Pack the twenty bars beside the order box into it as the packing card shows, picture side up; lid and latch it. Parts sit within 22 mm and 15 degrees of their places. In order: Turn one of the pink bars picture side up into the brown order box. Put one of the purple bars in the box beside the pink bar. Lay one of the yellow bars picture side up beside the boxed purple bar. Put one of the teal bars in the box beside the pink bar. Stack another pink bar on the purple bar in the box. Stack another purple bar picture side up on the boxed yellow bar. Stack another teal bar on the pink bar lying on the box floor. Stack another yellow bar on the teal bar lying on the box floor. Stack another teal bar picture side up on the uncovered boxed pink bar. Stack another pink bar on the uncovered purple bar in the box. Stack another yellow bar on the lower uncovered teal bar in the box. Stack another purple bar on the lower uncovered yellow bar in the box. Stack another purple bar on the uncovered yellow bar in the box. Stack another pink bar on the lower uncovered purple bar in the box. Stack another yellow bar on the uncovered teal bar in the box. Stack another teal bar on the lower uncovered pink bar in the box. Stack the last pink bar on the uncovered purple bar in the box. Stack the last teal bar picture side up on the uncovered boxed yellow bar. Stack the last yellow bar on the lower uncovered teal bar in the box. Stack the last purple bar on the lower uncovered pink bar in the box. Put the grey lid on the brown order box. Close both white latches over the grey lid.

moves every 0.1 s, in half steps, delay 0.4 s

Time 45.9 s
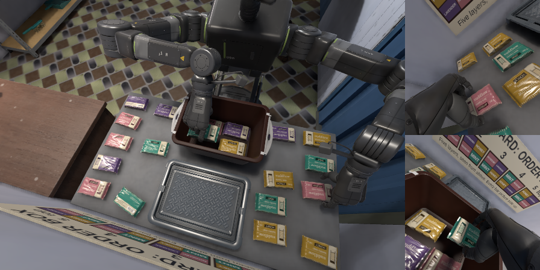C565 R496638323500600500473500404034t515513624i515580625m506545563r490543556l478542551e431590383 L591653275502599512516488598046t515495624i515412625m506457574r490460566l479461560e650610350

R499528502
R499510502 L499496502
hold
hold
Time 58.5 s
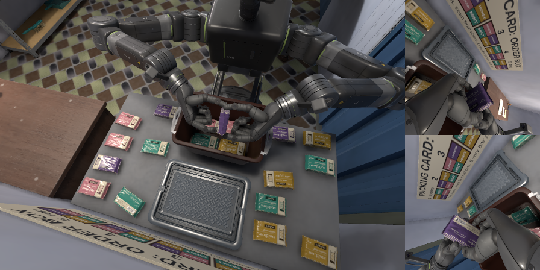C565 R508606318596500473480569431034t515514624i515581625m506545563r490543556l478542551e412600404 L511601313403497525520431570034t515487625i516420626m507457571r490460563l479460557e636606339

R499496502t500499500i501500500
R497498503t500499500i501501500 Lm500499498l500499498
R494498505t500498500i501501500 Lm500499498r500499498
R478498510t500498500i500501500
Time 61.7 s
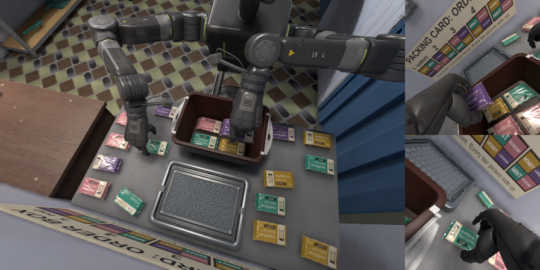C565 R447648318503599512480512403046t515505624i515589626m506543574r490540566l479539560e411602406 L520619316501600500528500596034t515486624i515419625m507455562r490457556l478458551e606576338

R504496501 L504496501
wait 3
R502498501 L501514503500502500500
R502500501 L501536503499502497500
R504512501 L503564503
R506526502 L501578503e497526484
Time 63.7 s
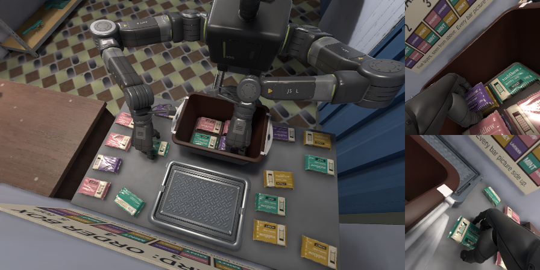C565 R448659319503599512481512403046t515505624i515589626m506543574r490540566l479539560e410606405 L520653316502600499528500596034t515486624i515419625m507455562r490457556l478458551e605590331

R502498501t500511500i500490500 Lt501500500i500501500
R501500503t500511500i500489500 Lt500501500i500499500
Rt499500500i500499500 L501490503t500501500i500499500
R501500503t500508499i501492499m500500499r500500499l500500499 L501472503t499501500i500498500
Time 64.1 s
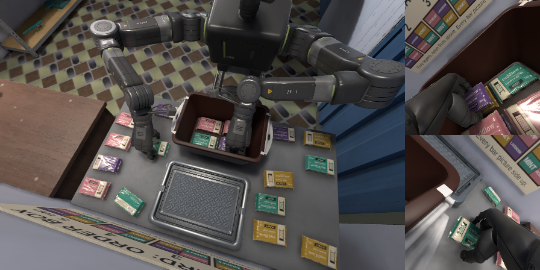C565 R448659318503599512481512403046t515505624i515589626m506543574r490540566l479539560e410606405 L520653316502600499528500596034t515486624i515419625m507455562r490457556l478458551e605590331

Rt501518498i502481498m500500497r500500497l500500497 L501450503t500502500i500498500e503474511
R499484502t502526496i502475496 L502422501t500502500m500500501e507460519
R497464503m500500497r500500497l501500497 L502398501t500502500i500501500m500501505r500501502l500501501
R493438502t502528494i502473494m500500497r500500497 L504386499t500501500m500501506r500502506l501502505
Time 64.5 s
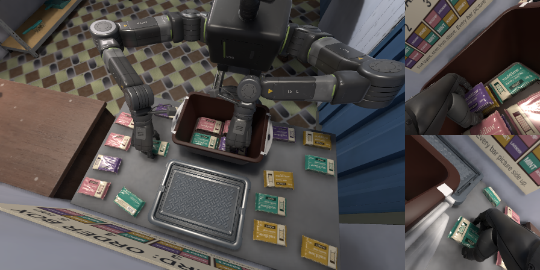C565 R448660318503599512481512403037t515512625i515582626m506543574r490540566l479539560e410606405 L520652316502600499528500596038t515488624i515417625m507455562r490457556l478458551e605590331

R491420503m500500497r500500497l501501498e505468506 L511386493m500500506r500502504l500502504
R488412505m500500497r500500497l500501498 L529410467500502500500t500499500m500500506r500502506l501501506
R487410507t502527495m500500497r500500497l500500498 L549440438m500501505r500501505
R494414506m500500497l500500498 L562478417m500501504l501500504
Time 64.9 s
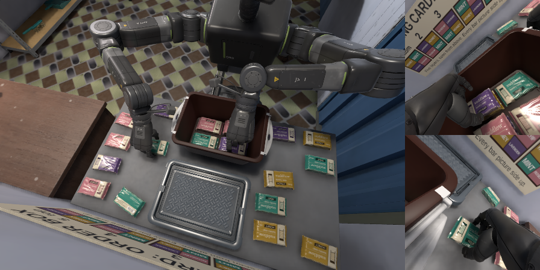C565 R447657319503599512481512403034t515513624i515580626m506543571r490540563l479539557e410606405 L520638316502600499528500596040t515490624i515416625m507455564r490457556l478458551e606583334

R500412506 L567500408500502500500r500500502e548528501
R517416512502502501500m500501497r500501498l500501498 L570512407r500500501
R536422520504502499500e521456488 L571512409499502502500r500500501
R555438524506502500500 L570512411499502502500
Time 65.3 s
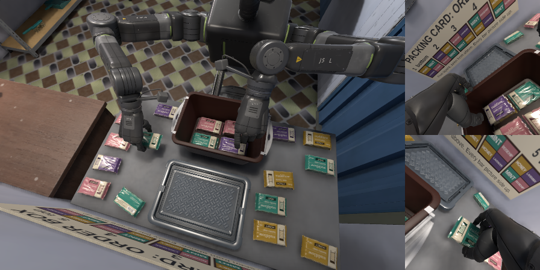C565 R445641320503599512481512403034t515513624i514581625m506543567r490540559l479540554e411600407 L525620310502600499529500596039t515490624i515417625m507456572r490460563l478461558e611579338

R570456524507504498500m500501499r499502499l500501499 L571512409
R580474525509504499500 L570512407
R583482524509504499500 L567514408499502502500e512524495
R584488527507504498500 L567514408
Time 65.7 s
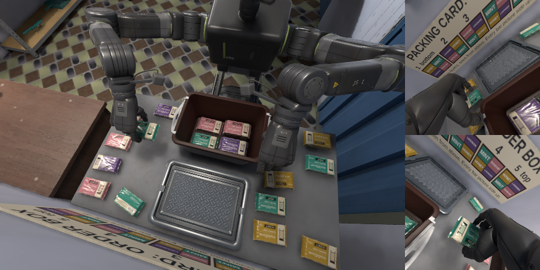C565 R447625322503599513480513403034t515513624i514580625m506544564r490540557l479540551e413593406 L538621291502600500531500595038t515490624i515417625m507457574r490460566l479461560e620585338

R584488527507504498500 L569516409497502501500
R584488527507502498500 L568524412
R584490525507502498500e537472470 L565532414
R582494526507504498500e538472472 L560540416500502500500
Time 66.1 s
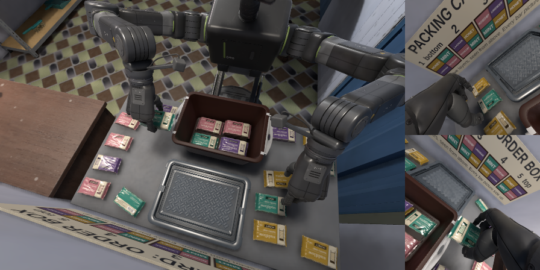C565 R462619327504598518477519404035t515513624i514580625m506545563r490542556l478541551e418587402 L552624272501600500532499595038t515490624i515417625m507457574r490460566l479460560e625591337

R581498528507504498500e538474472 L560550418
R577502529 L555558425
R571504527503500499500 L551562432
R555506524 L538556447
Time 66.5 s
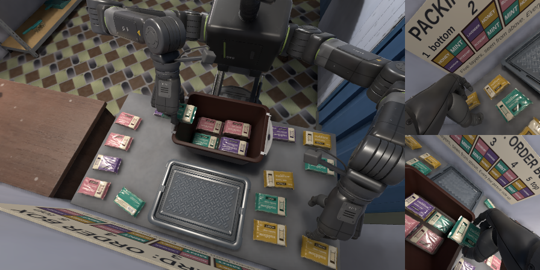C565 R479617332506597523476523406035t515513624i514580625m506545563r490542556l478541551e425582396 L566629253500600500533500595038t515490624i515417625m507457574r490460566l479460560e624597335

R539506517 L527542460
R520502510 L512522481
R506498506501500498500 L504506495
hold
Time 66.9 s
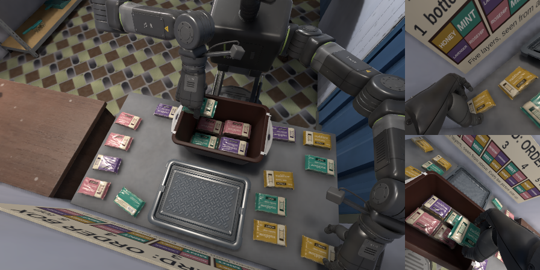C565 R495618337507596526474527407035t515513624i514580625m506545563r490542556l478541551e432577391 L578641237500600501534499594038t515490624i515417625m507457574r490460566l479460560e617604330

hold
hold
hold
hold
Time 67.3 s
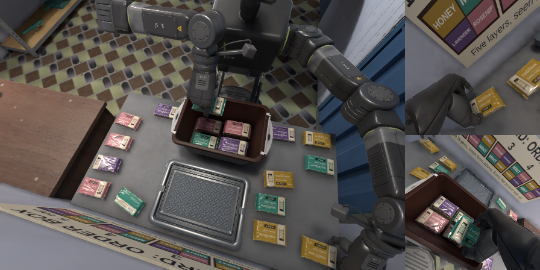C565 R501619339507596526474527407035t515513624i514580625m506545563r490542556l478541551e435576389 L581648231500600501534499594038t515490624i515417625m507457574r490460566l479460560e612608328

R495498503 L496496505
Rt501527494r500501500
hold
hold
hold
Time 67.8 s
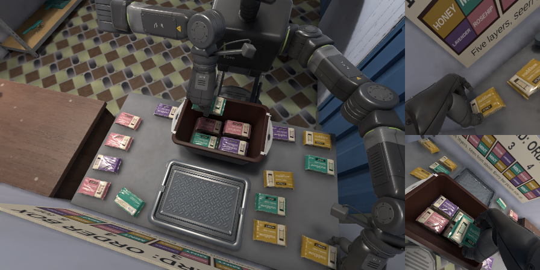C565 R501619339508596526474528407035t515513624i514580625m506545563r490542556l478541551e435576389 L581647231500600500533500594038t515490624i515417625m507457574r490460566l479460560e612608328

R499522502 L498510506t500505500i500495500
R499550502 L498526508
R499584502e485534487 L498540508
R499600502e488536486 L496542505e508516502
R499604504 L499536504
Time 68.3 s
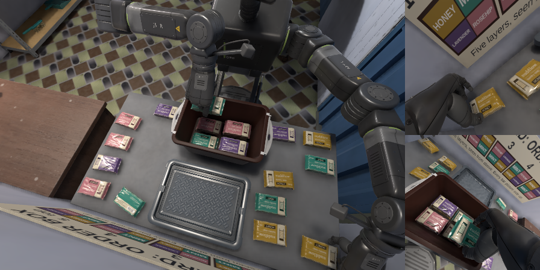C565 R500619339508596526474528407035t515513624i514581625m506545563r490543556l478541551e434576389 L581647231500600500533500594038t515490624i515417625m507457574r490460566l479460560e612608328

R499590504 L499524504
R499572504
R499550504 L499504504
R499522502
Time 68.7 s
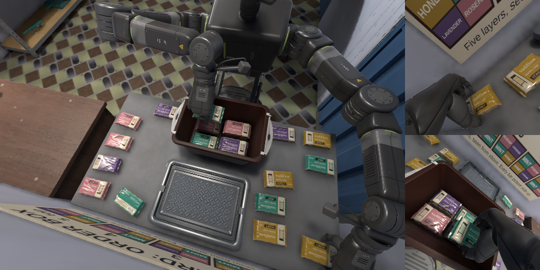C565 R500634339508596527474528407035t515513624i514581625m506545563r490543556l478541551e432582387 L581655232500600500533499594045t515494624i515412625m507457574r490460566l479460560e615611328

hold
hold
hold
hold
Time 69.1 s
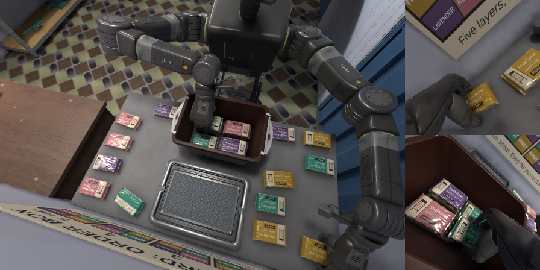C565 R500650339508596527475528407035t515513624i514581625m506545563r490543556l478541551e431589384 L581658232500600500533500594045t515494624i515412625m507457574r490460566l479460560e615613328

Rt501520497i503479497 Lt500497500i500502500
Rt500507500i501493500 L499498504t500491500i500508500
R499494502t500499500i500501500 L499500504t500488500i500512500
R499490502t500499500i499501500 Lt500495500i500507500
R499474502t500499500i499501500 Lt501496500i501505500m500500499r500500499l500500499
R499454504t500498500i500502500e503476511 L499496504t501486498i502514498m500500497r500500497l500500497
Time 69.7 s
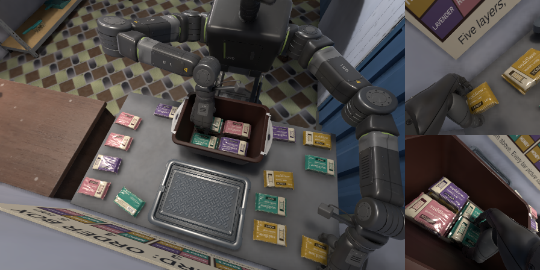C565 R500651339508596526474528407035t515513624i515581625m506545563r490543556l478541551e431589383 L581659232500600500533500594045t515494624i515412625m507457574r490460566l479460560e615613328

R499426504t500497500i500501500m500499504r500498502l500499501 L499474504t502475496i503524496
R497402501t500499500m500499506r500499504l501498505 L496446507t501476496m500500497r500500497l501500497
R496388499m500500506r500497505l500499504 L479422525t501473495i502527495m500500497r500500497
R489392494498500499500i501499500m500500506r500499506l501499506 L460418546i502527494m500500497l501499498
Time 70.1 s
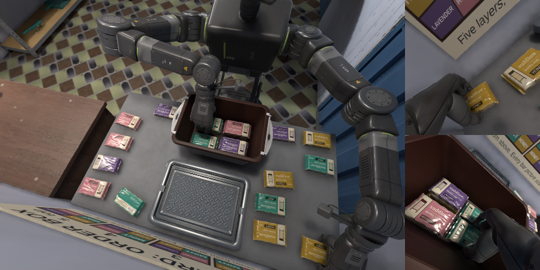C565 R501649339508596526474527407038t515512624i514583626m506545563r490543556l478541551e431588384 L581659232500600500533500594036t515488625i515419626m507457574r490460566l479460559e615613328

R468416475496504501500m500499505e500476519 L441430565t502472494m500500497r500500497l500499498
R442444452492508504500m500499504r500501503l501499504e496490513 L430446574500498500500
R424478434492510506500r500500502l500500502e487508507 L424456581m500500497r500499497l500500498
R417502430490512505500r500500502e485520500 L424456581500498500500
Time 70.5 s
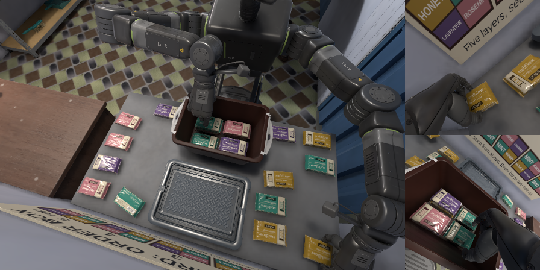C565 R500631339508596526474527407040t515510624i514584626m506544568r490541560l478540554e432581387 L579651233500600500533500594034t515487624i516420625m507457570r490460562l479460556e616609329

R416512427490512505500e484524497 L425454583500498500500m500500497r500499498l500499498e501464509
R418512428488512505500e487522496 L425454583e494462506
R420512428488512505500e492520493 L426452581500498500500e484462505
R419514430488512505500 L426456581m500499499r500499499l500499499e474464502
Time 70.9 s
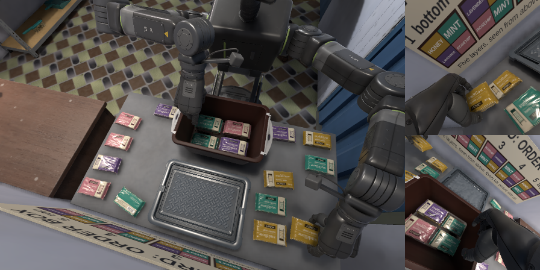C565 R493619332507597522471524407039t515510624i515583626m506543573r490541565l479539559e432578390 L568640245500600500533500594033t515487624i515420625m507457567r490460559l479459554e622602332

R420514428490512505500 L426458579502498501500
R420512428490512505500 L425456579502498501500
R420514428487510507500 L426454581m500499499r499498499
R421518431487510507500e509518478 L428456582500498500500
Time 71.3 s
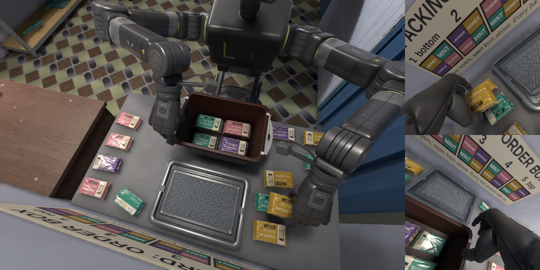C565 R474622314506599515462516409039t515510624i515583626m506543574r490540566l478539560e429582390 L551631263500600499531501595033t515486624i515420625m507457564r490459557l478459552e622594335

R422526429490510505500 L425456583500498500500
R426532430491508503500 L424460581500498500500e441458507
R428544431492506504500 L423468583e439460508
R431550434493506502500 L423474583500498500500e436464509
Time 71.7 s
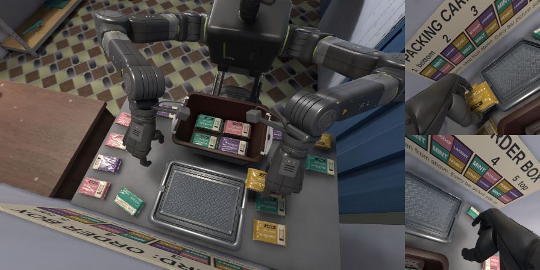C565 R457625299503600508454508412039t515510624i515583626m506543574r490540566l478539560e429587387 L536623279500600500530500595034t515486624i515420625m507455563r490458556l478458551e616587335

R435560440495504503500 L425484585e432472508
R442566446 L425498585502498501500e431480507
R454558454 L425512585e428484509
R470542468 L428518580e427486510
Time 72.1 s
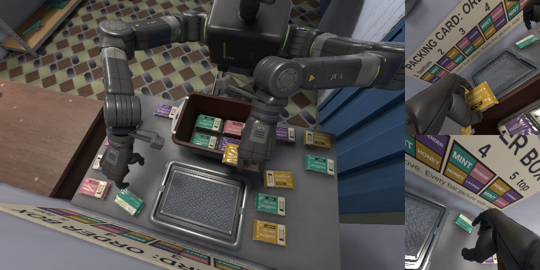C565 R443630286501600503449503414039t515510624i515583626m506543574r490540566l478539560e432592381 L523616293500600499528501596034t515486624i515420625m507455562r490457555l478458551e605579336

R486522485 L441520567
R497504497 L459516550
L478512529
hold
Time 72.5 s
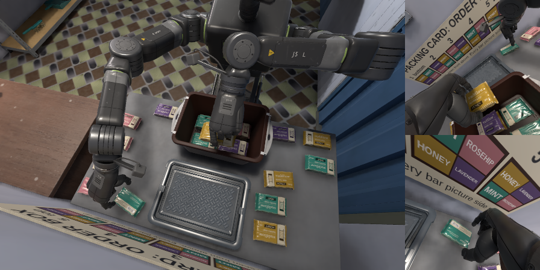C565 R428644273500600501447501415039t515510624i515583626m506543574r490540566l478539560e437601373 L505615312500600500527500596034t515486624i515420625m507455562r490457555l478458551e591574339

hold
Lt503473495
hold
hold
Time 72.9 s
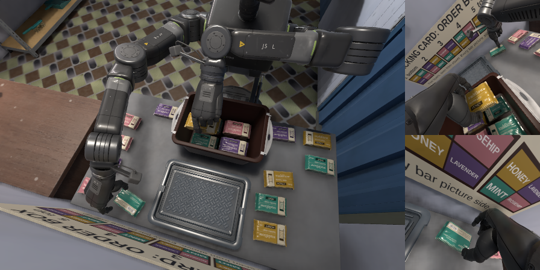C565 R426647271500600500447500415039t515510624i515583626m506543574r490540566l478539560e439604371 L495619323500600500527500596034t515486624i515420625m507455562r490457555l478458551e581572340

R503496503
R506494502 L506496500
hold
hold
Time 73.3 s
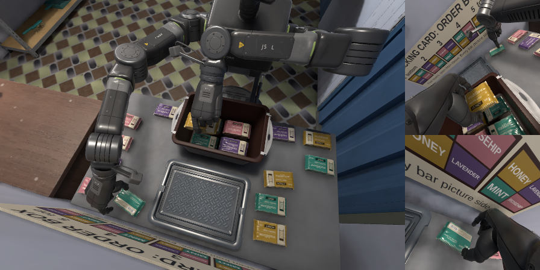C565 R426647270500600500447500415039t515510624i515583626m506543574r490540566l478539560e439604371 L495619323500600500527500596034t516487624i515420625m507455562r490457555l478458551e581573340

hold
R505512506498502499500t501498500i500503500 L502522501
R506526508t501496500i500505500 L501550503498500499500
R504540508t500496500 L503584503499502497500e494534479
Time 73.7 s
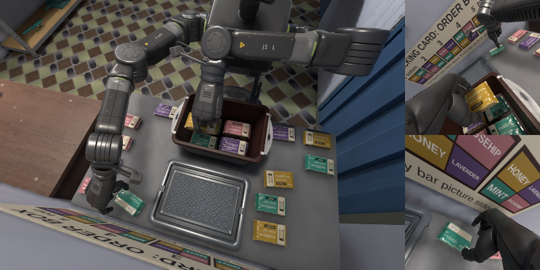C565 R427647270500600500447500415039t515510624i515583626m506543574r490540566l478539560e440604371 L496619323500600500527500596034t516487624i515420625m507455562r490457555l478458551e582573340

R505542506 L503600503e490536480
R503538505 L504604501e490540478
R503526503 L501594503e490542478
R503512503 L501570503e489538482
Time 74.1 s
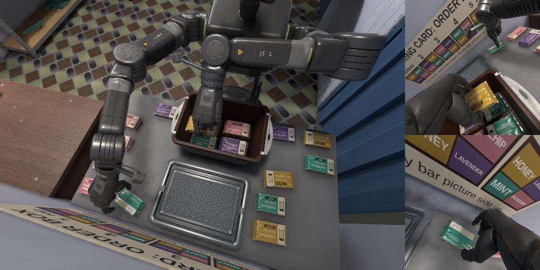C565 R427651271500600499447500415043t515507624i515587626m506543574r490540566l478539560e438605372 L495626323501600499527500596034t516487624i515420625m507455562r490457555l478458551e582575339

L503550503e491526489
L502522501
L501506503
hold
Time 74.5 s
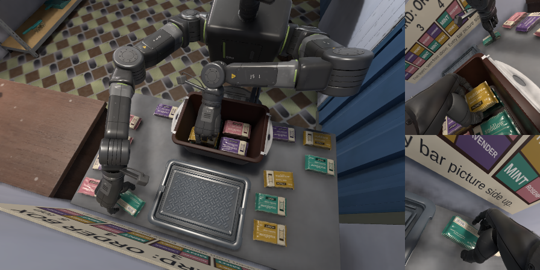C565 R427658271500600499447500415045t515506624i515588626m506543574r490540566l478539560e436608372 L495646323501600500528500596034t516487624i515420625m507455562r490457555l478458551e580582335

hold
hold
R502498501t500506500i500496500 Lt500486498i501514498
R502500501t500511500i500490500 L502494501t500499500i500500501
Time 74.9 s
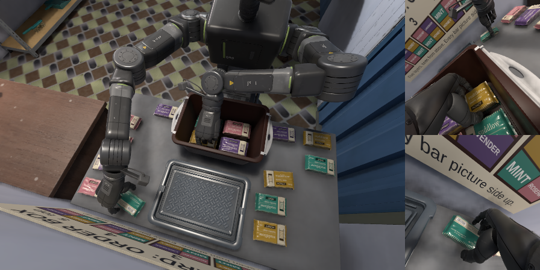C565 R427659271500600499447500415045t515506624i515588626m506543574r490540566l478539560e436608372 L495651323501600500528500596034t516487624i515420625m507455562r490457555l478458551e579585333

Rt500512500i500489500 Lt500501500i500499500
R503500503t500499500i500500499 L504490501t500502500i500499500
Rt501508499i501492499m500500499r500500499l500500499 L504472501t500502500i500499500
R503500503t502518498i502482498m500500497r500500497l501500497 L502450501t500502500i500498500
Rt502525495i502475496 L502420501t500503500i500499500m500501502r500501502l500501501
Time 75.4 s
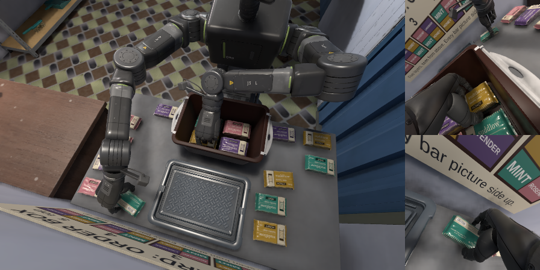C565 R427659271500600500447500415036t515512624i515582626m506543574r490540566l478539560e436608372 L495651323501600500528500596037t516488624i515418626m507455562r490457555l478458551e579585333

R501494503m500500497r500500497l501501497 L504398501501498503500t500501500m500502507r500502504l500501502e515460519
R501472503t502528495i502473495m500500497r500500497 L511388497507496511500m500501508r501503505l501502505e531464516
R505442504501500498500m500500497r500500497l500500498 L519398492517492520500t499499500m500501507r500501506l501501503e547484504
R523416514499502489500m500500497r500500497l500500498 L531424482528488532500m500500505r500501503l501502505e570508491
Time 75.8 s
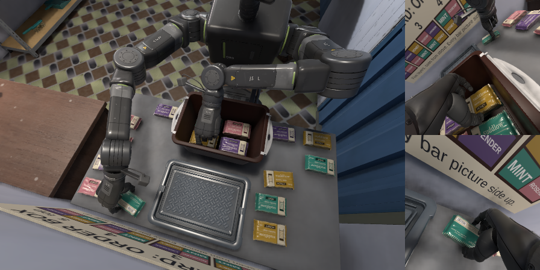C565 R427659271500600499447500415034t515513624i516581625m506543572r490540564l479539558e436609372 L495645323501600499528500596040t516490625i515416626m507455562r490457556l478458551e579583334

R542408526498506479500m500500497l500500498 L540450479535484543500r500500502
R557412537498508466500m500500497r500501497l500501498 L543466478540482546500r500500502
R568420545500510460500 L542472480540480546500m500500501r500500502l500500502
R573428548499510456500t501527494m500501498r500501498l500501498 L540474479540480546500r500500502
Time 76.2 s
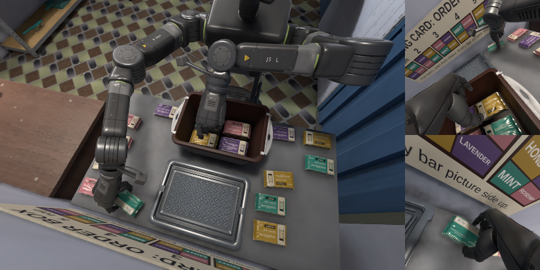C565 R428652271501600500446500416033t515514624i515581625m506543568r490540561l479540555e437607372 L497624322492599507524495597039t515491625i515416626m507457571r490459562l478460555e586577337

R576428551500510454500e475476532 L541474482541480549500r500500502
R576432551498510453500 L541474482539482548500
R578434552499512451500m500501499r499501499l500501499 L540476481539482548500
R580442553499512449500 L539480483539482548500e572560510
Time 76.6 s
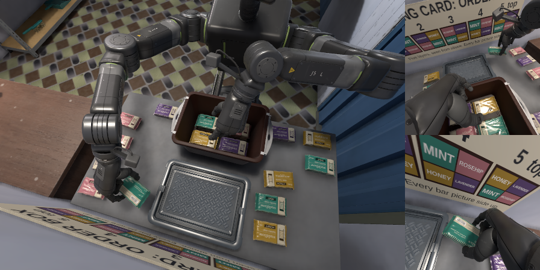C565 R440636279524597498443513419033t515514625i515581625m506544565r490541558l478541552e433599377 L504617318459586529516475596039t515490625i515416626m507457574r490460564l478461559e604584334

R582446553499512449500 L537480482539482548500e567558515
R585452556499512449500 L537480482539482548500e565554521
R589454558498512447500 L536478484539482548500e558552523
R592466561499512445500 L535482488539482544500
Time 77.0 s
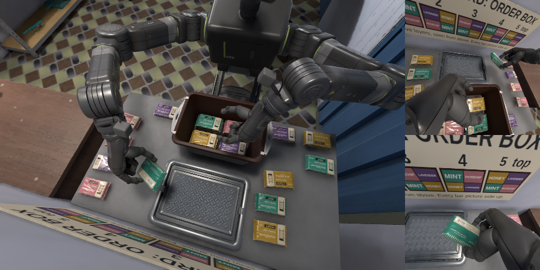C565 R457622289554584493444530423034t514514624i515581625m506545563r490542556l478542551e426596385 L511611315429557542516455588039t515490625i515416626m507457574r490460566l478461560e621596333

R593474559499512443500e470524535 L529486488535484541500
R594480559499512443500e472524535 L521488492526488531500
R596486562499512443500e475526532 L514492496516492522500
R596490562499512445500e479528525 L508494501509496511500
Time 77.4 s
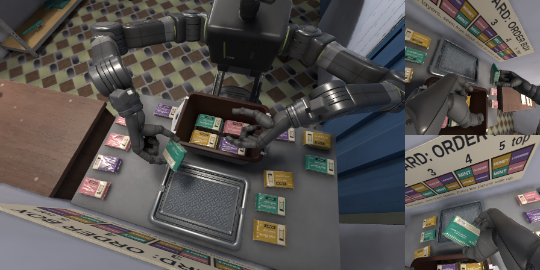C565 R475612299579560487451548427034t514515624i515581625m506545563r490542556l478542551e420597392 L518605311411518542523439575039t515490625i515416626m507457574r490460566l478461560e634607338

R587492555497512449500e486520519 L502496501
R568492543498510460500e493510510
R549494530499506470500
R526496517499502483500
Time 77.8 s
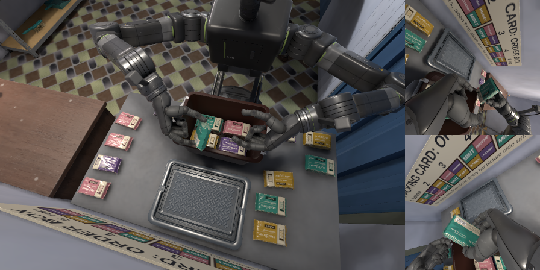C565 R495608311594526478467563430034t514515624i515581625m506545563r490542556l478542551e414602399 L522603309407493536531432567039t515490625i515416626m507457574r490460566l478461560e641614342

R510498507
hold
hold
hold
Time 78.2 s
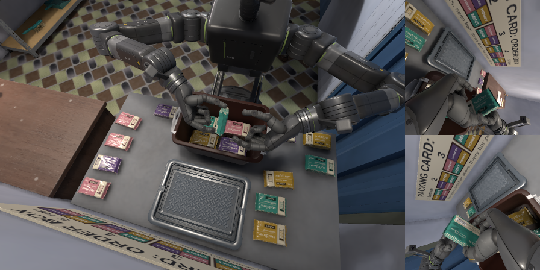C565 R508605318596501472479570431034t514515624i515581625m506545563r490542556l478542551e412604402 L522603309407492535531432566039t515490625i515416626m507457574r490460566l478461560e642614342

hold
R499498502 L499498504
R499500502
L499498504
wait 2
L485496508499498502500t500504500i500496500
L470496514
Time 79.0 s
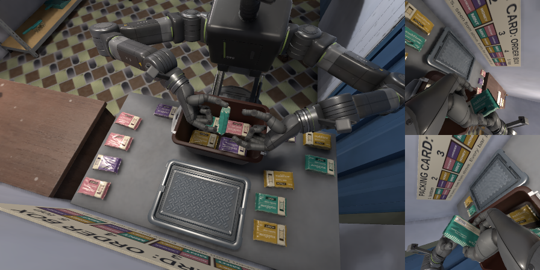C565 R509606318596500472480570431034t514515624i515581625m506545563r490542556l478542551e412605402 L521603309407492535531432566039t515490625i515416626m507457574r490460566l478461560e641614342

Rt503526495r500501500 L461496517499498502500
L461496517
L465494516
L470494514
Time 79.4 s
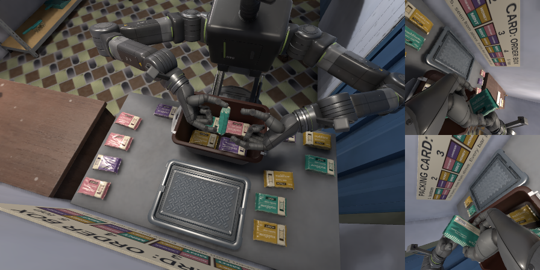C565 R509606318596500472480570431034t514515624i515581625m506545563r490542556l478542551e412605402 L520602310407491535531432566042t515492625i515414626m507457574r490460566l478461560e641614341

L482496509
hold
hold
hold
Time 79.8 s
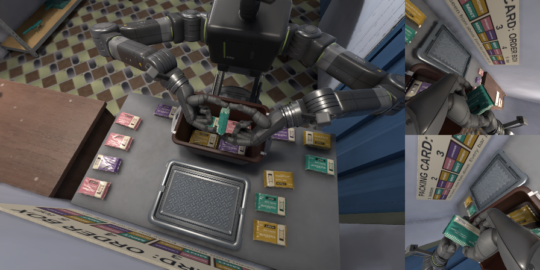C565 R508606318596500472480570431034t514515624i515581625m506545563r490543556l478542551e412605402 L512602312406491534531432567045t515494625i515412626m507457574r490460566l478461560e637612338

hold
L499498502t500498500i500501500
Lt500492500i500507500
Lt500489500i500510500
Lt500490500i500510500
Lt501497500i501502500
Lt501487499i502512499m500500498r500500498l501500498
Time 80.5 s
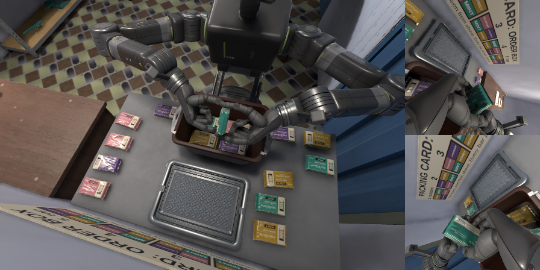C565 R508606318596500472480570431034t514515624i515581625m506545563r490543556l478542551e412605402 L511602313406491534531432567044t515494625i515413626m507457574r490460566l478461560e635611337

L499498502t502477496i503522496m500500497r500500497
Lt501475496i502524496m500500497r500500497l501499497
L499496502t501472494i502526494m500500497r500500497
Lm500500497r500500497l501500498
Lm500500497r500500497l500500498
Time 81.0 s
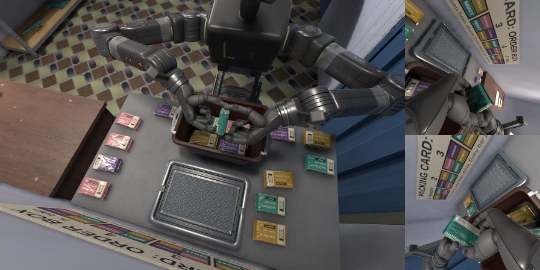C565 R508606318596500472480570431034t515515624i515581625m506545563r490543556l478542551e412605402 L510602313406491534531432567036t515488625i515419626m507457573r490460566l478461559e635611337

Rt501513498i502486498 Lt502473495m500500497r500500497l500500498
R499498504t499500500i500499500
R497498503t500499500i500501500 Lm500500497r500499497l500499498
R497498503t500498500i500501500
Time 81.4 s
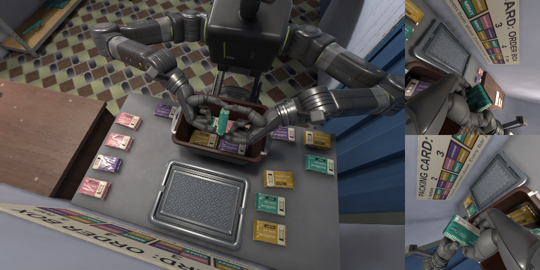C565 R508606318596500472480570431034t515515624i515581625m506545563r490543556l478542551e412605402 L510602313406491534531432567034t515487624i515420625m507457569r490460562l479460556e635611337

R486498506t500498500i500501500
R467498512t500498500i500502500 Lm500499498r500499499l500499498
R438498510499498508500t500492500i500507500m500499504r500499502l500498503
R411502501498494520500t500493500i500505500m500498507r500498506l500499503
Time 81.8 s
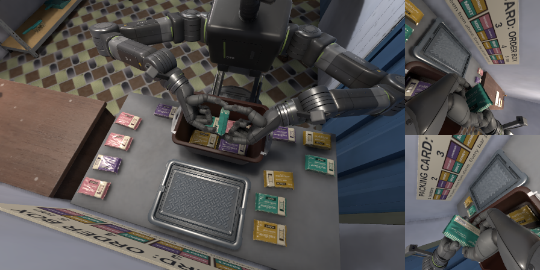C565 R508606319596500472480570431037t515513625i515583625m506545563r490543556l478542551e412605402 L510602313406491534531432567034t515487624i515420625m507457566r490460559l479460553e635611337

R396506484495488534500i500501500m500498508r500499505l501498506 L501496504497502497500m500499499r499499499
R395510469493482548500t500499500m500500506l501500504 L503496505492504491500
R396510458491478556500m500500504r500500502l500500503e511484478 L506494508486508483500
R398510457490478558500r500500502l500500502 L511494512481514475500
